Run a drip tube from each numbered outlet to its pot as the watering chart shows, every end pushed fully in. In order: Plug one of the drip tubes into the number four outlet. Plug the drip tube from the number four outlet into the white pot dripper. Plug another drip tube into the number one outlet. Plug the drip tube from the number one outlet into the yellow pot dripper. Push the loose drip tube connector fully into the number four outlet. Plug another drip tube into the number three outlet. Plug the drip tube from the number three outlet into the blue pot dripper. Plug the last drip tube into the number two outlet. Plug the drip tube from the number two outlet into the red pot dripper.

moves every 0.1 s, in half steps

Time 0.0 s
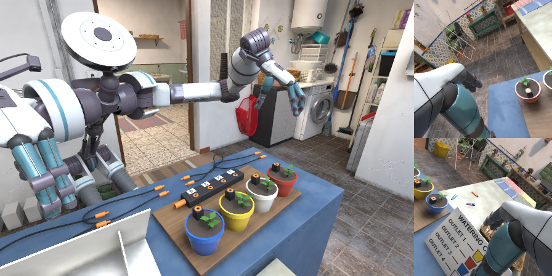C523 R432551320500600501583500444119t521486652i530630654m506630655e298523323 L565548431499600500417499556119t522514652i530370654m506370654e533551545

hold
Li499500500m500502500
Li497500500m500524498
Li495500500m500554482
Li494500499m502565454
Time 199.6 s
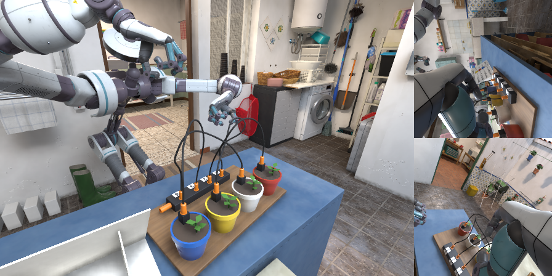C523 R469518409518598496595482476021t524529633i525587635m508554593e328508400 L521572451536551422589507546016t524468633i526416635m509446593e532556616

L408546449510484501500
L408544449510484501500
L414546446511484503500
L418548439511484503500
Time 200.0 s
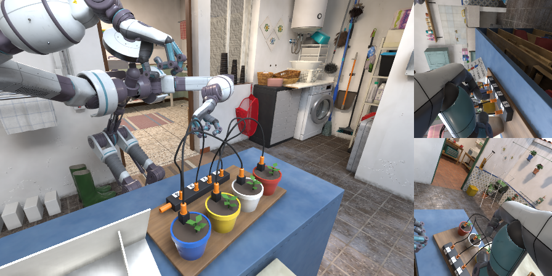C523 R469518409518598496595482476021t524529633i525587635m508554593e328508400 L504581441544557431583504556016t524468633i526416635m509446593e533548603

L426550427511484503500
L433550420511484503500
L442548412509484503500e485540376
L451548409507486501500e480534379
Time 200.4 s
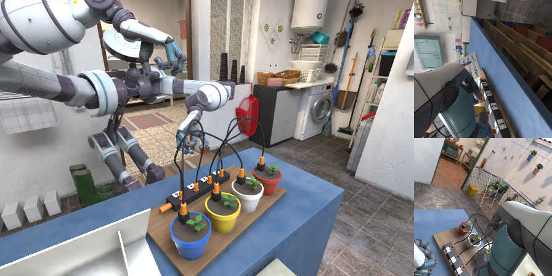C523 R469518409518598495595482476021t524529633i525587635m508554593e328508400 L491591425550562440576501565016t524468633i526416635m509446593e532556579

L459550406507488501500
L470552406504490501500
L492552410501494501500
L510552419
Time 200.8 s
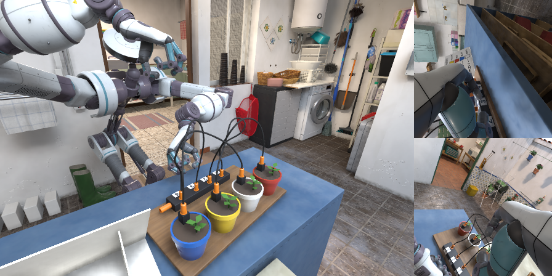C523 R469518409518598496595482476021t524529633i525587635m508554593e328508400 L487602407553565445572500569016t524468633i526416635m509446593e526563558

L522540439
L523530458
L519514480
hold
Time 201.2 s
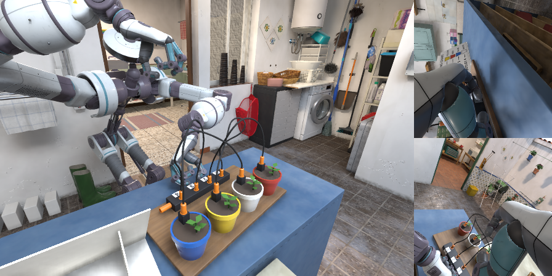C523 R469518409518598496595482476021t524529633i525587635m508554593e328508400 L491607400553565445572500569016t524468633i526416635m509446593e523566552

hold
L500500500
hold
L503502497
L510500495
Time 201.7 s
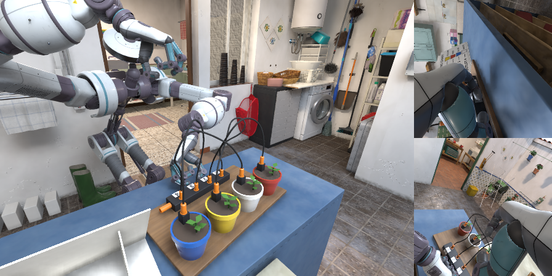C523 R469518409518598496595482476021t524529633i525587635m508554593e328508400 L491607399553564445572500569016t524468633i526416635m509446593e523566552

L517500494e501482499
L521500492e501482499
L520498494500502500500e501486501
L520500497500504500500e503492503
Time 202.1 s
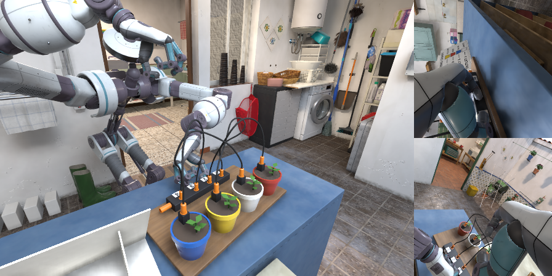C523 R469518409518598496595482476021t524529633i525587635m508554593e328508400 L494607398553564444573500569016t525467632i526416635m509446593e524564551

L525502494500506500500e503488503
L531504493500506500500t498502502
L537504490500506500500i499500501
L539506490500506500500t496505503
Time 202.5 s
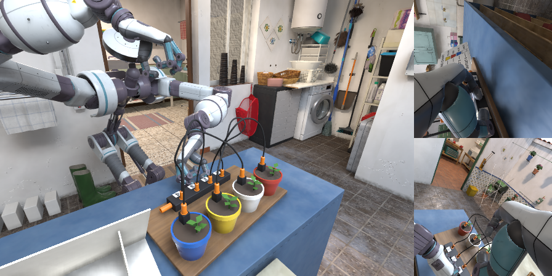C523 R469517409518598495595481476021t524529633i525587635m508554593e328508401 L496606398550564442575500566012t527464631i526416634m509446593e524562553

L542506490t495506504i499499502
L544504489501504501500t494508504
L541504489t493509504i499499503
Lt492509504
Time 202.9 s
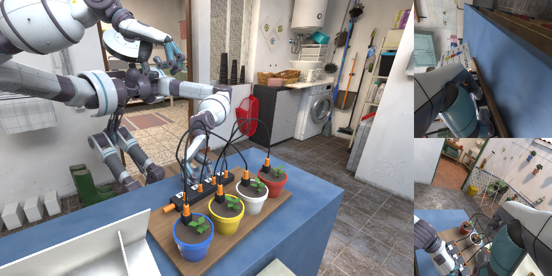C523 R469517409518598495595481476021t524529633i525587635m508554593e328508400 L500606398549565441577500564013t527465632i526417634m509446593e525559553

Lt492508504
Lt492508503i499498502
Lt492507503
hold
